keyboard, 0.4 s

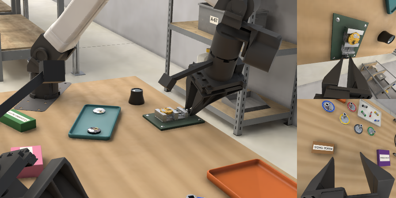R -71 284 426, 60 79 9, 68 -44 -59, 75. L 103 376 966, -10 91 40, -44 -40 80, 17. Camera 397, 1 35 94, 100 -4 0

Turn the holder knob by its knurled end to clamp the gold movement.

L> f2 x6
